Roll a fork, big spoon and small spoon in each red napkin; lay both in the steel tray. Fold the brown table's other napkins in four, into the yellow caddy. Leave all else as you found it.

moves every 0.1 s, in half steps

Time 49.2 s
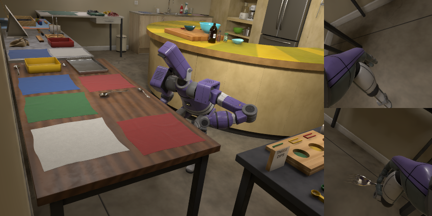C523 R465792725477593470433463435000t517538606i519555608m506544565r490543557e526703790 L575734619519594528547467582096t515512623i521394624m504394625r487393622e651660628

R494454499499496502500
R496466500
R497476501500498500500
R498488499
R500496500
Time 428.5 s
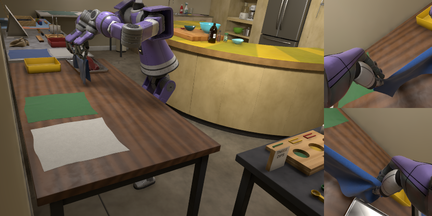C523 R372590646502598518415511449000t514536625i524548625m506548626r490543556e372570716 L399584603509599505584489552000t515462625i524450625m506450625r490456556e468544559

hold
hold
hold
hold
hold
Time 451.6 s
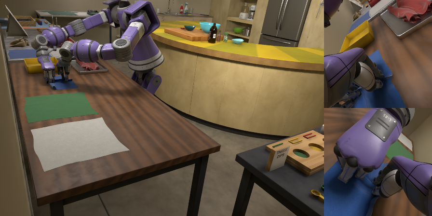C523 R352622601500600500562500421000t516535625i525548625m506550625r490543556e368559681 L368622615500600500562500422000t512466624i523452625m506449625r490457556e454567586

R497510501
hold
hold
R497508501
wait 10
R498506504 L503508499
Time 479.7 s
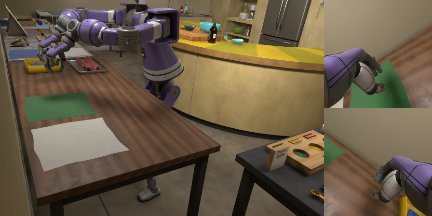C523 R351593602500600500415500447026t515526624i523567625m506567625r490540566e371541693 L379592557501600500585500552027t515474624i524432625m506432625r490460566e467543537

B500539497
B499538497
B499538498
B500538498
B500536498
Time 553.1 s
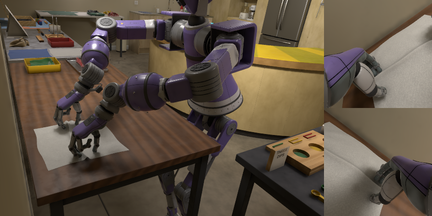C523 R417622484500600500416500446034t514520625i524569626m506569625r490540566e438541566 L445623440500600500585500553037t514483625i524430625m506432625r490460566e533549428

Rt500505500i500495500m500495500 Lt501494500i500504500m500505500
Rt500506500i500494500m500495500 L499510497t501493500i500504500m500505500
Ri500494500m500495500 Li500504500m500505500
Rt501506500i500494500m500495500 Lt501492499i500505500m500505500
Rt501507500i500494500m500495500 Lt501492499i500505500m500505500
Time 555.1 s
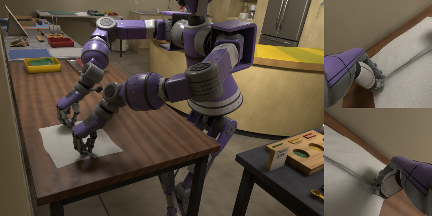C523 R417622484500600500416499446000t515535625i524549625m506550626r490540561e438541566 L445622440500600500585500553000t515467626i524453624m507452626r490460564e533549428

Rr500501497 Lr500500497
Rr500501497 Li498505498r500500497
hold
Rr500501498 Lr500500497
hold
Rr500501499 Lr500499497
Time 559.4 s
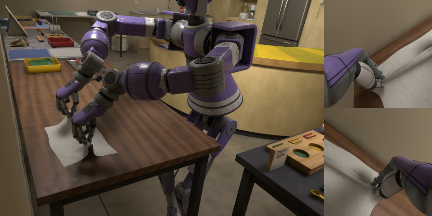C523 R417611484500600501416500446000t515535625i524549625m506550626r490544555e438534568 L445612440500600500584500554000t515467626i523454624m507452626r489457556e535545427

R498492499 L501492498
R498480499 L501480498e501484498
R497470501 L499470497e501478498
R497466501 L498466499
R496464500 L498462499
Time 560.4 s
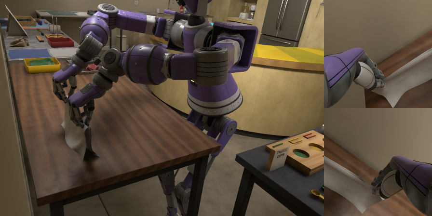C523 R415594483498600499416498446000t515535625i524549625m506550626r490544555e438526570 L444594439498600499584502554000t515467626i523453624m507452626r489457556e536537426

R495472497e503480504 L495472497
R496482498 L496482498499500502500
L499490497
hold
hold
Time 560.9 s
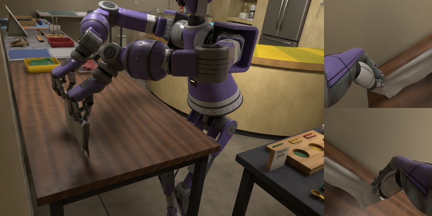C523 R415591483498600499416497446000t515535625i524549625m506550626r490544555e438524570 L443591438497600498584503554000t515467626i523453624m507452626r489457556e536535426

hold
hold
hold
hold
hold
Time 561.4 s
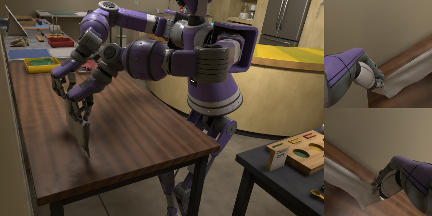C523 R415591483498600499416498446000t515535625i524549625m506550626r490544555e438524570 L443591438497600498584503554000t515467626i523453624m507452626r489457556e536535426

hold
hold
hold
hold
hold
R499500502499500502500 L499500502499500502500
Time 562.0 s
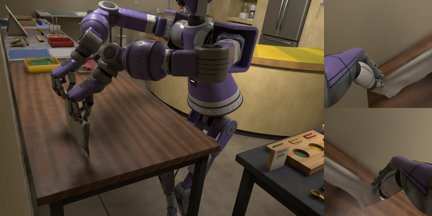C523 R415591483498600499416498446000t515535625i524549625m506550626r490544555e438524570 L443591438497600498584503554000t515467626i523453624m507452626r489457556e536535426

R493500505497500505500 L493500505497500505500
R486500509495500509500 L486502509495500509500e494498503
R485502515491500513500 L483504514492502511500
R486504517490500515500 L484502517490502515500
R491508518490500515500 L489508517490500515500
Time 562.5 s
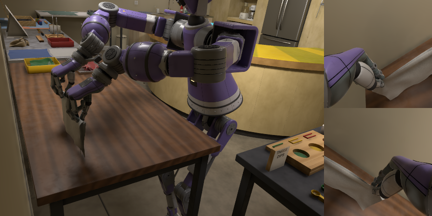C523 R411591485489599493416487447000t515535625i524549625m506550626r490544555e438525575 L440592441489599492584514553000t515467626i523454624m507452626r489457556e534536426

R495508513492500514500 L494508515491500516500
R503514515494500511500 L503514515494500511500
R511518517496500507500 L512518516496500507500
R519520519495500504500 L519522519496500507500
R524524522495500504500 L523524521497500505500
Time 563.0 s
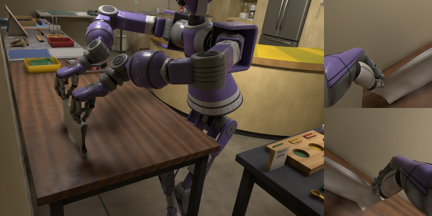C523 R413595490480597487418476448000t515535625i524549625m506550626r490544555e437529580 L441595445479597487582525552000t514467626i523454624m507452626r489457556e535541426

R525526520497500505500e499512515 L525524520495500504500
R524524515497500505500 L525522516
R524522515 L525522513498500504500e511510497
R524522515499500502500 L523524512e508508498
R522520514 L520522513499502502500
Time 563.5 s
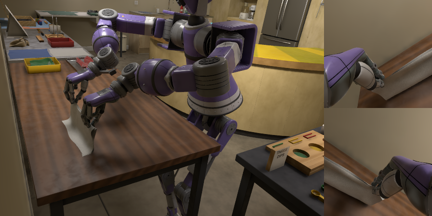C523 R419601494476596485419472449000t515535625i524549625m506550626r490544555e437533583 L447601450476596484581529552000t514467626i523454624m507452626r489457556e538545425

R520522513499500502500 L520522513499500502500
R522522514 L523522512499500502500
R522522514499500502500 L523522512499500502500
R522524514499500502500 L522522514499500502500
R520524513499500502500e500514500 L522524514497500501500
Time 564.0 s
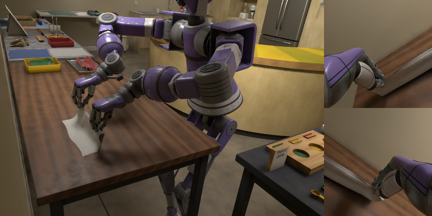C523 R424606498475595484419470449000t515535625i524549625m506550626r490544555e437538585 L452607453474595484580531551000t514467626i523454624m507452626r489457556e540549425

R520524513499500502500e501512498 L521524511497500501500
R521522511498500504500 L521524511499500502500
R523522512 L521522511499500502500
R522524514 L521524511499500502500
R520522513499500502500 L520522513
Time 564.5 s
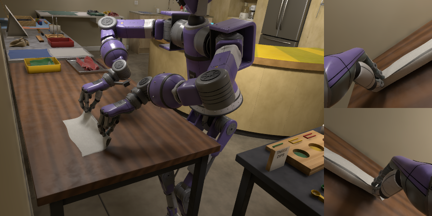C523 R431613501473595483420468450000t515535625i524549625m506550626r490544555e437543585 L458613457472594482580533550000t514467626i523454624m507452626r489457556e542554426

R520522513 L522522514499500502500
R522522514499500502500 L522522514e504512502
R522520514499500502500 L523520512499500502500e504510502
R524520515499500502500 L522520514499500502500e504514502
R522518514499500502500 L523518512499500502500e505516503
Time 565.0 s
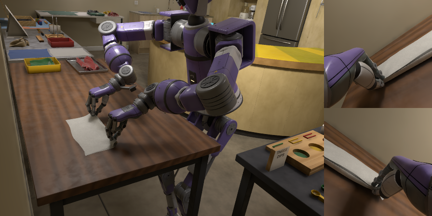C523 R437619505471594482421466450000t515535625i524549625m506550626r490544555e437548586 L464619460471594481579535550000t514467626i523454624m507452626r489457556e543558426

R518514512499500502500 L519514510499500502500
R512508507 L512508507
L505506503
hold
hold
R500498500t501511496i498496498m500497497r500499501 L502500501t502485495i499503499m499505497r500500501
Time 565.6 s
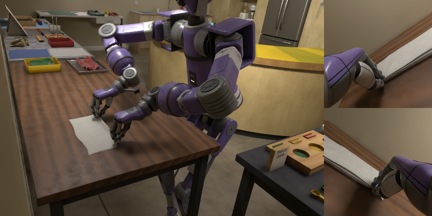C523 R439621507470594481421465450000t515535625i524549625m506550626r490544555e438550586 L467621462470593481579536550000t514467626i523454624m507452626r489457556e544560426

R502496501t501502498i500506500m500506499r500498504 L502498501t501495497i502490502m499494499r501501504
R503494504t500492499i501515501m500517500r500497507e499492497 L502496501t501506499i502481502m500483501r501503507
R503494504t500487500i501518500m500518500r500499505 L504494502t500511499i501480501m500481500r500501506
R505496503i500514500m500514501r500499506 L504494505i500485500m500484500r500501506
R507498504i499509499r500499505 L506496506i499491499r500500504
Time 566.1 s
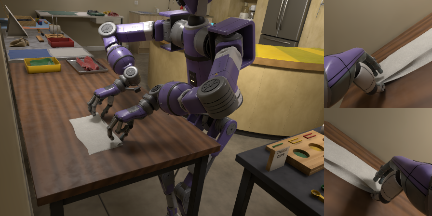C523 R440620508470594481421465450029t515524624i524567626m506569625r490540564e438549586 L468620463470593481579536550029t515476624i524432627m507431625r490459564e545560426

R511498506 L511498506
R512498507i500502500r500500501 L512500507
R514500508 L513500509
R514500508 L513500509
R515500510 L516500509
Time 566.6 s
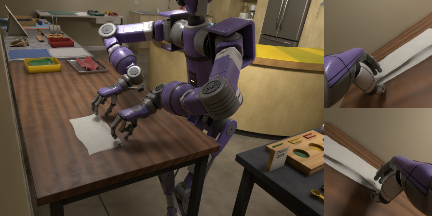C523 R444619510470594481421465450032t515523624i524570626m506570626r490540566e438550586 L472620465470593481579536550033t515477624i524430626m507429625r490459566e546560426

R517500511 L518500509
R517496511 L517496511e500500500
R516492509 L516492509e498496499
R514486508e499492497 L514486508e501494498
R511480506e498486499 L511480506
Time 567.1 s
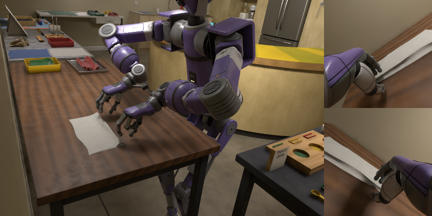C523 R448617512470594481421465450032t515523624i524570626m506570626r490540566e438551587 L476617467470593481579536550033t515477624i524430626m507429625r490459566e547560426

R507472504 L506472506
R504470502 L503470504
R500470500 L500470500
R498474499 L498474499
R498484499 L500484500
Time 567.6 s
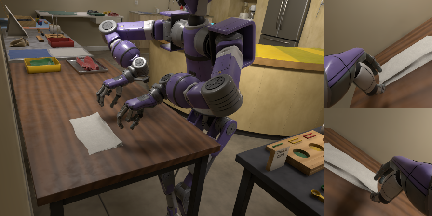C523 R449610512470594481421465450032t515523624i524570626m506570626r490540566e438547588 L477610468470593481579536550033t515477624i524430626m507429625r490459566e547557425

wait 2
R500500500
hold
Re504522514
Re513550530
R500500500e519562537
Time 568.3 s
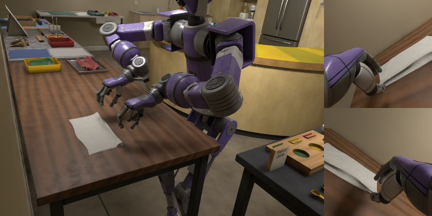C523 R449609512471594482421465450032t515523624i524570626m506570626r490540566e439551592 L477610468470593481579536550033t515477624i524430626m507429625r490459566e547557425

Re522560535
Re524560531
Re527558530
Re529558527
Re531554523
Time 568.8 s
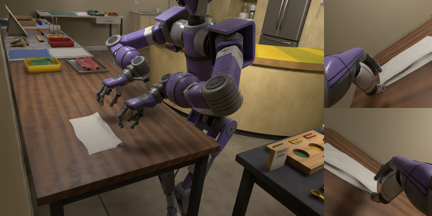C523 R448609512471594482421465450032t515523624i524570626m506570626r490540566e445567600 L477610468470593481579536550033t515477624i524430626m507429625r490459566e547557425

R500502500499500502500e534556521
R500500500e538556518
Re541556517
Re543554514
Re546554511
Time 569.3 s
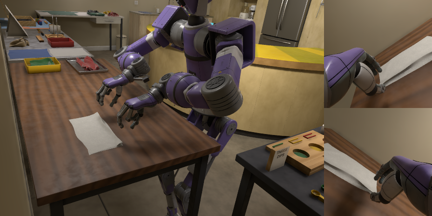C523 R448609512470594482421465450032t515523624i524570626m506570626r490540566e456582604 L477610468470593481579536550033t515477624i524430626m507429625r490459566e547557425

Re551554507
Re554554504
Re559554500
R496498498500496500500t500495500i500506500m500506500e542536502 L498498499498504499500t500506501i500494500m500494500
R489494494501486498500t500492500i500508500m500508500e509502509 L496492498499512497500t500508501i500492500m500492500
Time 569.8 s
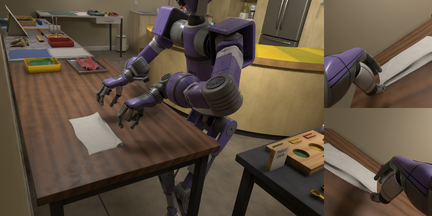C523 R448609512471594481421465449035t515522624i524572626m506572626r490540566e469595606 L476610468470593481580536549035t515478624i524428626m507428625r490459566e547557425

R481490490504478497500 L493486496501520494500
R475486484506470497500 L493484496502526492500t500503500
R474486481507466495500t500499500 L490482497502530492500e535456485
R475486482506464492500 L489482499504532493500e533456488
R474486481506464494500 L489484499505532491500
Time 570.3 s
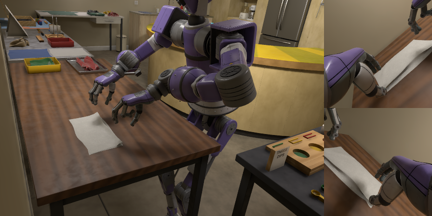C523 R442606508480596480438472427048t515515624i524578626m506578626r490540566e461585609 L474605467472596489591530528048t515484625i524422626m507421625r490459566e555547421

R476490481506466494500 L489488499503532490500
R476492481506464494500 L487488500502532492500
R476494481506464494500 L487492502504530493500
R477494479506464494500 L486494501502532492500
R480498478506466497500 L486498501500532491500
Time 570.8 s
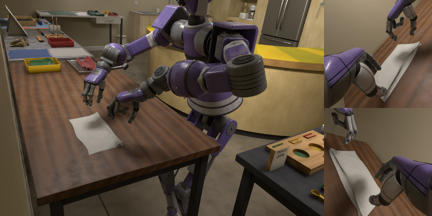C523 R437604503492598481464479409048t515515624i524578626m506578626r490540566e453576607 L471603468479598499598521500048t515484625i524422626m507421625r490459566e560539420

R481502476508466498500 L485500503499532493500
R480500473507464499500 L483502507498534492500e477460501
R484502471507464499500 L479502509498536492500e466454504
R485504469507464499500 L478502511497536494500
R487504466507464499500 L478504511497534494500e455460512
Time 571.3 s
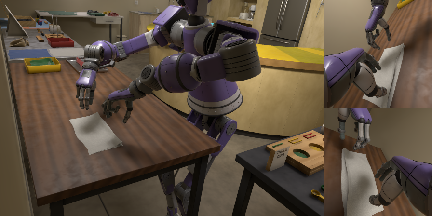C523 R432605495498599487495486401048t515515624i524578626m506578626r490540566e447572597 L466604470486599502594514469048t515484625i524422626m507421625r490459566e552530421

R490506463509464500500 L479506514498534492500e448460517
R495506463508466502500 L478506515498534492500e443462522
R496506461506464501500 L474506515495534493500e443478522
R499510463507464499500 L474510518495534493500e454512514
R502508462508464502500 L474508522498536492500e461538509
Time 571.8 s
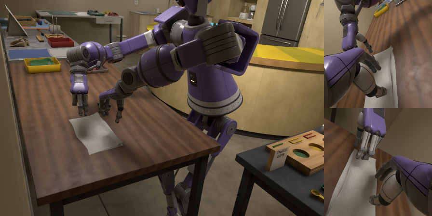C523 R431606487501600493525493404048t515515624i524578626m506578626r490540566e444570580 L461605474493600502582507443048t515484625i524422626m507421625r490459566e538524426

R508514459508466502500 L473514529499534493500
R516522454506470501500 L470522534498530495500
R518532453505470503500 L469532536496528495500
R518544462505474503500 L474544531495524497500
R514546474504482502500 L484546521496518498500
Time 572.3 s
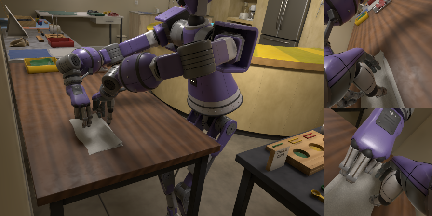C523 R434613475501600500553499415048t515515624i524578626m506578626r490540566e446569560 L453611482500600500562501422048t515484625i524422626m507421625r490459566e526536431

R507536488 L495538509
R501524498 L499524502
hold
hold
hold
